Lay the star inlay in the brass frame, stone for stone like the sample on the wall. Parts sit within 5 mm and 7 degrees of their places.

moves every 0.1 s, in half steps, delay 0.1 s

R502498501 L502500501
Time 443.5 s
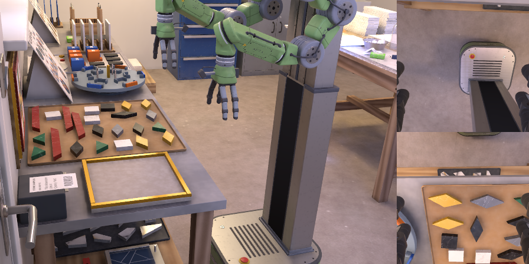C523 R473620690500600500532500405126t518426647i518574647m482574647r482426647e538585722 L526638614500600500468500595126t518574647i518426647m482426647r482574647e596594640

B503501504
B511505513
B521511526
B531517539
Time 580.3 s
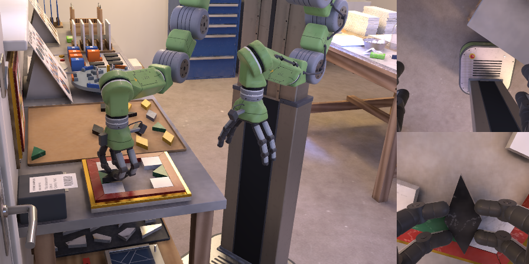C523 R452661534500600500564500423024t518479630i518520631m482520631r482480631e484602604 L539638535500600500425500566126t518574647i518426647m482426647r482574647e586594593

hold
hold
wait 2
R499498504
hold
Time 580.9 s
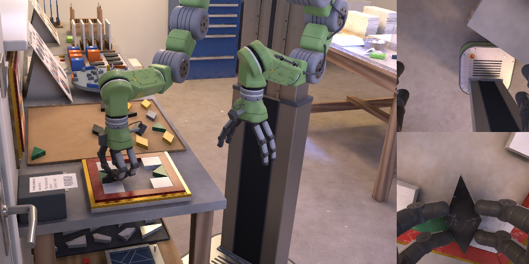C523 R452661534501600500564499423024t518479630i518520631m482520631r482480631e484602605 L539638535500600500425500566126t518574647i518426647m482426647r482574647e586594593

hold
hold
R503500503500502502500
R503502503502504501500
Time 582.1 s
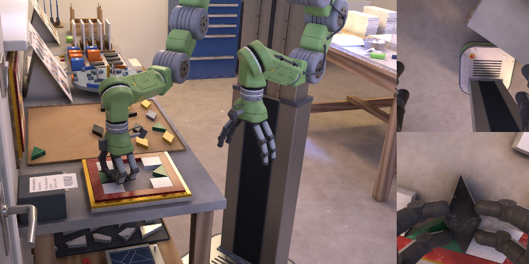C523 R452665535500600501563501422024t519480630i518520631m482520631r482480631e484602605 L539638535500600500425500566126t518574647i518426647m482426647r482574647e586594593

R500498502t500498500
Rt500497500i500503500m500503500r500497500
Ri500504500m500504500r500496500
Rm500503500
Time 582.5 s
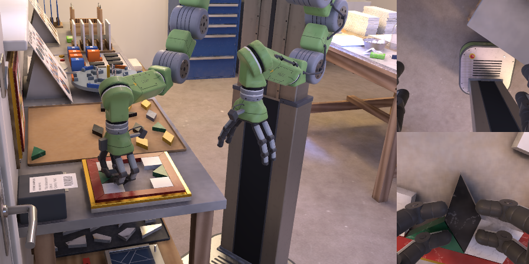C523 R452665535500600501563501422028t518477630i518521631m482522631r482479631e484602605 L539638535500600500425500566126t518574647i518426647m482426647r482574647e586594593

hold
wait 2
R500490502
R497480505500498500500
R487478514500492500500
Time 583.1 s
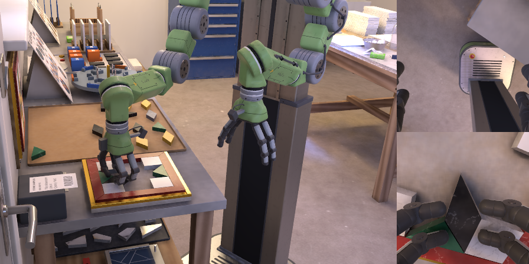C523 R452665535500600501563501422031t518476630i518524631m482524631r482476631e484602605 L539638535500600500425500566126t518574647i518426647m482426647r482574647e586594593

R473484525500486500500t500498501i500502500m500502500r500498500
R455490541500476500500t500492502i500507500m500507500r500493500
R437496553500466498500t500489505i500513506m500513506r500487506
R421498564500458498500t500487510i500517513m500517513r500483513
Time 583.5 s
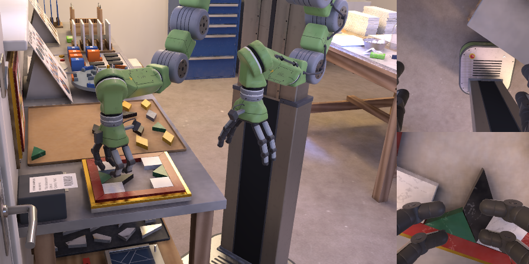C523 R446661540500600501571501429036t518474631i518526631m482526631r482474631e482603607 L539638535500600500425500566126t518574647i518426647m482426647r482574647e586594593

R415500569500452500500t500484514i500514513m500514513r500486513
R414500574500450502500t501483511i500514509m500514509r500486509
R414498574500452502500t501483505i500518504m500518504r500482504
R411498572500452500500t500483501i500520502m500520502r500480502
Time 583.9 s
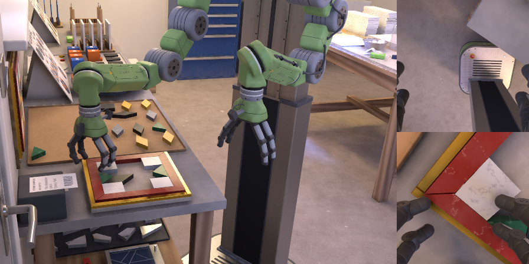C523 R428661554501600500590499457074t518454645i518545645m482545645r482455645e476603614 L539638535500600500425500566126t518574647i518426647m482426647r482574647e586594593

R411498572500450500500t500480500i500520501m500520501r500480501
R413498572500450502500t500483500i500517500m500517500r500483500
R417498569500452502500t500489500
R425502563500460502500
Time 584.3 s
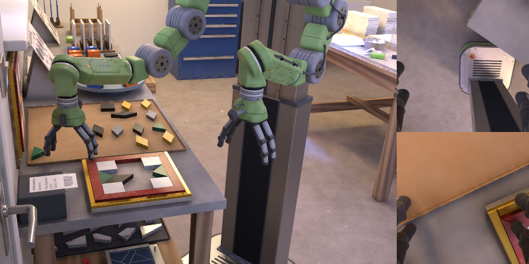C523 R409661569501600500600499492123t518431647i518570647m482569647r482430647e468601619 L539638535500600500425500566126t518574647i518426647m482426647r482574647e586594593

R441506550500466502500
R459508535500476502500
R477510522500486502500
R492506510500494500500
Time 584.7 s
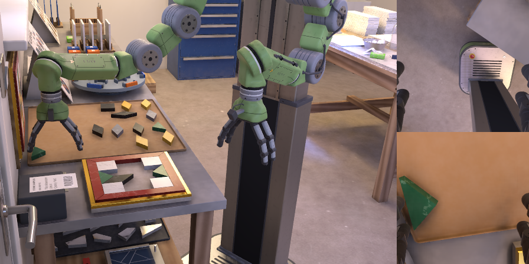C523 R395663580501600500599499517126t518426647i518574647m482574646r482426647e461598621 L539638535500600500425500566126t518574647i518426647m482426647r482574647e586594593

hold
hold
hold
hold
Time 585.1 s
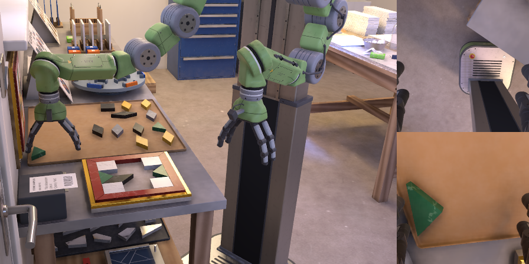C523 R394664581501600500598499520126t518426647i518574647m482574646r482426647e460598621 L539638535500600500425500566126t518574647i518426647m482426647r482574647e586594593

hold
hold
R502498500
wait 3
R502500501
R502504501
R502506501
R502506501
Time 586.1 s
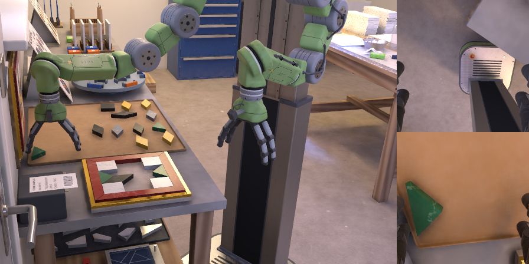C523 R394664581501600500598499520126t518426647i518574647m482574646r482426647e460598621 L539638535500600500425500566126t518574647i518426647m482426647r482574647e586594593

R502508501
R502508501
hold
R502500501
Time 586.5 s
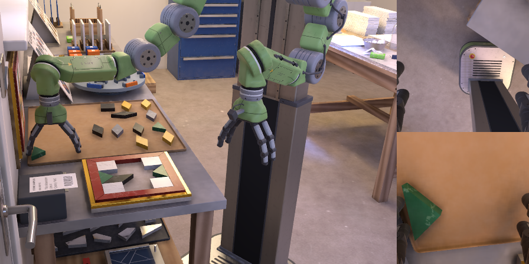C523 R394666581501600500598499520126t518426647i518574647m482574646r482426647e460598621 L539638535500600500425500566126t518574647i518426647m482426647r482574647e586594593

R509498502
R518498506
R532498510
R543498516
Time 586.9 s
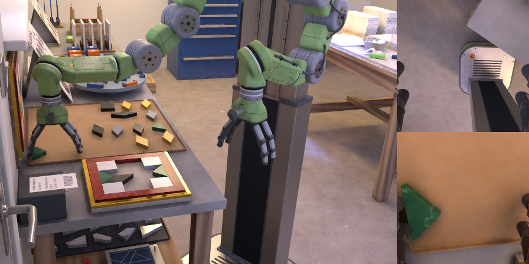C523 R396666581501600500598499520126t518426647i518574647m482574647r482426647e461599622 L539638535500600500425500566126t518574647i518426647m482426647r482574647e586594593

R550498516
R549498514
R538500511
R523500509
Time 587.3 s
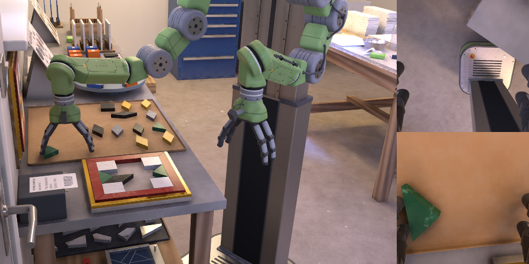C523 R406666585500600500598500520126t518426647i518574647m482574647r482425647e471605627 L539638535500600500425500566126t518574647i518426647m482426647r482574647e586594593

R509494504
R502490501t500503500i500497500m500497500r500503500
R500488500t500508500i500491500m500491500r500509500
R500488502t500512500i500488500m500488500r500512500
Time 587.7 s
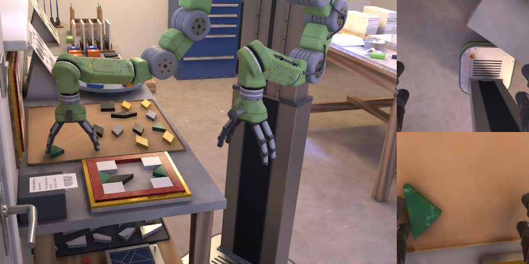C523 R408665585500600500598500520126t518427647i518574647m482574647r482426647e472606628 L539638535500600500425500566126t518574647i518426647m482426647r482574647e586594593

Rt500510500i500489500m500489500r500510500
R500496500t500508500i500489500m500489500r500510500
R498498499t500505500i500489500m500489500r500510500
R496498499t500505500i500489500m500489500r500510500
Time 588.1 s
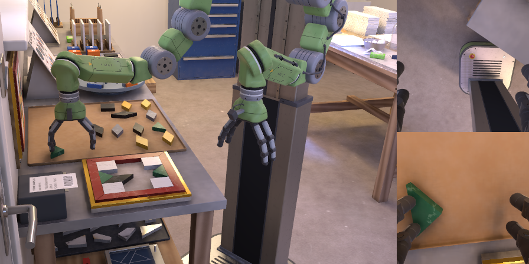C523 R408664585501600500598499520101t518441647i518558647m482558647r482441647e472605627 L539638535500600500425500566126t518574647i518426647m482426647r482574647e586594593

R494500500t500505500i500489500m500489500r500510500
R494500500t500507499i500489496m500489496r500510499
R492500500t500508499i500489492m500489492r500510495
R489500499t500508499i500488486m500488486r500511490
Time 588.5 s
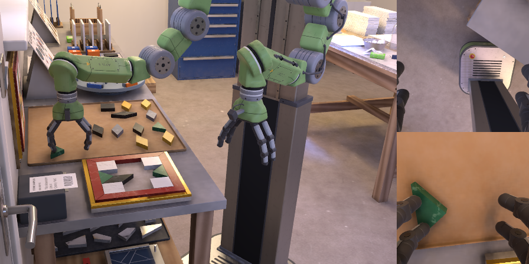C523 R406664585501600500598499520083t518447647i518546646m482546646r482452647e471605627 L539638535500600500425500566126t518574647i518426647m482426647r482574647e586594593

R489500499t500509497i500488487m500488487r500513485
R489500499t500509493i500489491m500489491r500511488
R489498497t500509491i500489497m500489497r500511493
R489498499t500511487i500494499m500494499r500509497
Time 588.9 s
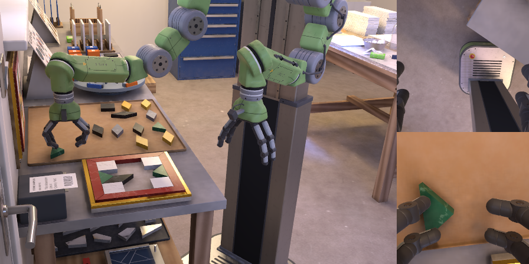C523 R404664585501600500598499520056t518459643i518530631m482530631r482468633e468604626 L539638535500600500425500566126t518574647i518426647m482426647r482574647e586594593

R489500499t500511491i500495500m500495500r500506500
R489500499t500509494r500504500
R489500499t500507498
R489500499t500496502i500498499m500498499r500503499
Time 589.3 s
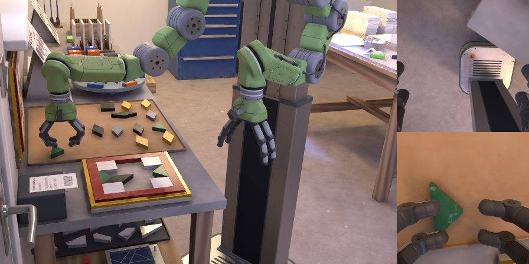C523 R401664584501600500598499520035t518472631i518523631m482523631r482476631e466602625 L539638535500600500425500566126t518574647i518426647m482426647r482574647e586594593

R489498497t500504500i500500499m500500499r500501500
R489500499i500501500m500501500
R489500499i500501500m500501500r500499500
R489500499
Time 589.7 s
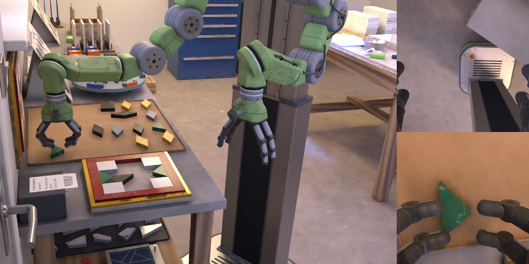C523 R398665583501600500598499520031t518475631i518522630m482522630r482478631e463601624 L539638535500600500425500566126t518574647i518426647m482426647r482574647e586594593

R491498498
R491498498
R494500500
R496500499
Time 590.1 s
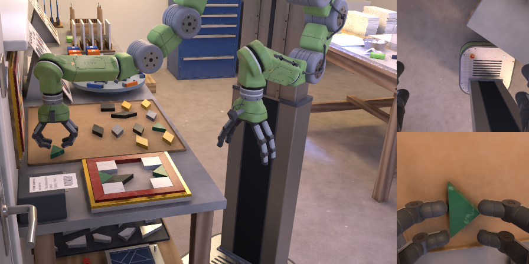C523 R396665583501600500598499520029t518477631i518523630m482523630r482477631e461599623 L539638535500600500425500566126t518574647i518426647m482426647r482574647e586594593

R498498500
hold
hold
hold
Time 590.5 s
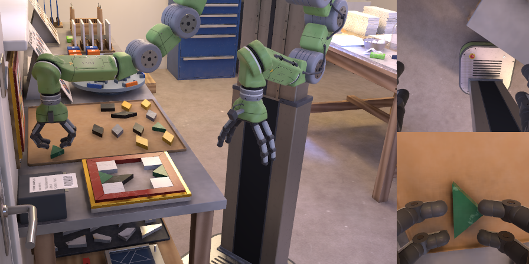C523 R395665583501600500598499520029t518477631i518523630m482523630r482477631e460599622 L539638535500600500425500566126t518574647i518426647m482426647r482574647e586594593

R502506500500502502500
R504514499500504500500
R504518501500504500500
R504514501
R502508500
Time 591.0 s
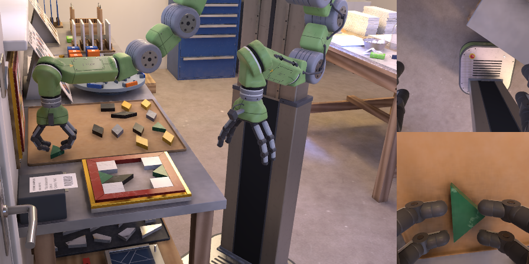C523 R395668582501600500598499518029t518477631i518523630m482523630r482477631e461599622 L539638535500600500425500566126t518574647i518426647m482426647r482574647e586594593

Rt500502500i500498500m500498500r500503500
R502500501t500504500i500495500m500496500r500505500
Rt500504500m500496500
Rt500504500i500496500m500496500r500505500
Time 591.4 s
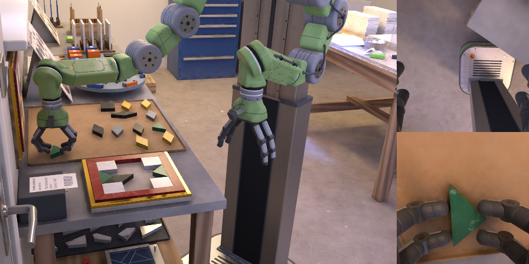C523 R395669582501600500598499518026t518479631i518521630m482521630r482479631e461599622 L539638535500600500425500566126t518574647i518426647m482426647r482574647e586594593

Ri500495500m500496500r500505500
Rt500503500m500496501r500505500
Rt500498500i500501500m500499501r500499500
Rt500501498i500495497m500496497r500505497
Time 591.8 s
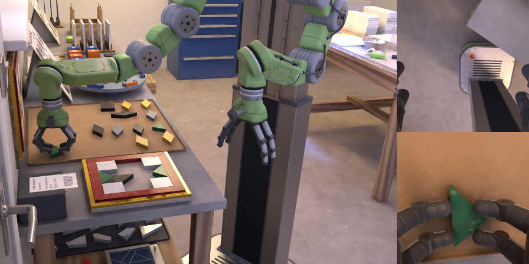C523 R395669582500600500598500517019t518483631i518518631m482518631r482483631e461599622 L539638535500600500425500566126t518574647i518426647m482426647r482574647e586594593

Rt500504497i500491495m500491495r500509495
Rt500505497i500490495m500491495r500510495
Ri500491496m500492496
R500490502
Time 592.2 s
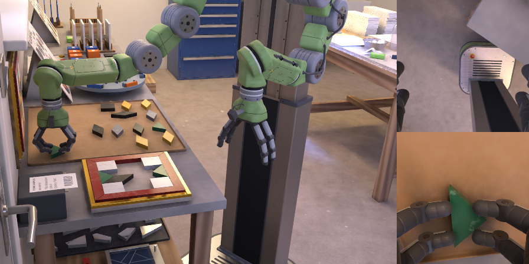C523 R395669582500600500598499517019t518482630i518518630m482517631r482483630e461600622 L539638535500600500425500566126t518574647i518426647m482426647r482574647e586594593

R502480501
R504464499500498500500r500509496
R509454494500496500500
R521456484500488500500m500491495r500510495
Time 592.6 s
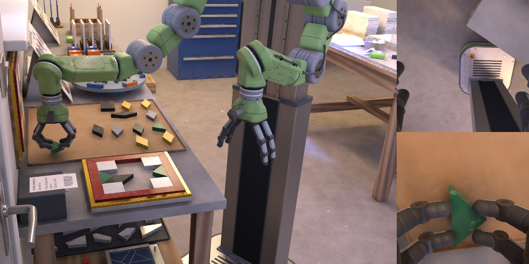C523 R395664582500600500598500518019t518482630i518518630m482517631r482483630e461599622 L539638535500600500425500566126t518574647i518426647m482426647r482574647e586594593

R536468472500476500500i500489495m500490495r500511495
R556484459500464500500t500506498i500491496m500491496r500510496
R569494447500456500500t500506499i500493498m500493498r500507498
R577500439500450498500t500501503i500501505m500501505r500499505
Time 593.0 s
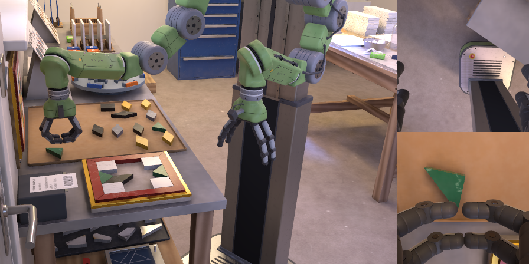C523 R406659573500600500591500542000t518490627i518505625m482507626r482494626e467600620 L539638535500600500425500566126t518574647i518426647m482426647r482574647e586594593

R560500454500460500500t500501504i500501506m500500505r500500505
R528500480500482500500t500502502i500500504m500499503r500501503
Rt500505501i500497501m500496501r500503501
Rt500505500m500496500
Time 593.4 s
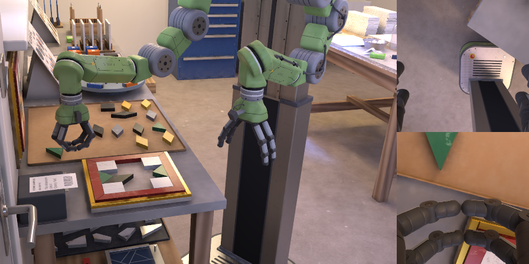C523 R414659567500600501582500557000t518491630i518506631m482508631r482494631e471601619 L539638535500600500425500566126t518574647i518426647m482426647r482574647e586594593

R500498502500500500500t500500499i500498499m500498499r500502499
R502490501t500496499i500502499m500502499r500498499
R502480501t500490501i500510499m500510499r500490499
R502464500t500486501i500516500m500514499r500485499
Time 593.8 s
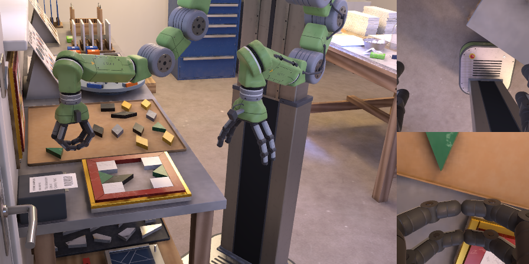C523 R414658567500600501582500557000t518490630i518507630m482508631r482493631e471601619 L539638535500600500425500566126t518574647i518426647m482426647r482574647e586594593

R502448501t500488501i500515500m500513500r500486500
R500438502i500509500
R500438502m500504500
R500452500500500498500t500500499
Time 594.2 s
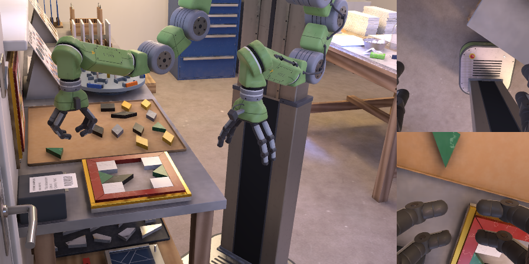C523 R414647567499600500582500557029t518477632i518522630m482522631r482478631e471599618 L539638535500600500425500566126t518574647i518426647m482426647r482574647e586594593

R502470500
R502486501
R500494502
hold
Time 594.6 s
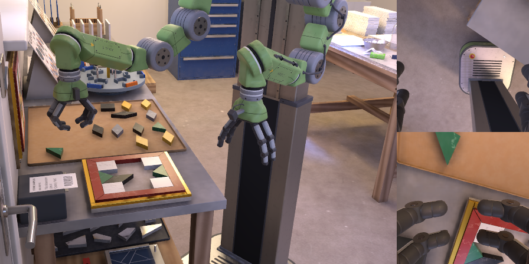C523 R414641567500600500582500557029t518478631i518522630m482522630r482478631e470596618 L539638535500600500425500566126t518574647i518426647m482426647r482574647e586594593

hold
R497532505500498500500
R490562511500494500500
R477570522500488500500
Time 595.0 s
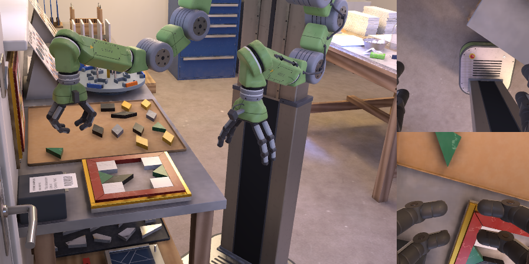C523 R413646568501600500581499558029t518478631i518522630m482523630r482478631e469597618 L539638535500600500425500566126t518574647i518426647m482426647r482574647e586594593

R464562530499484502500
R453554541499480502500
R446546547498476500500
R449538544500476500500
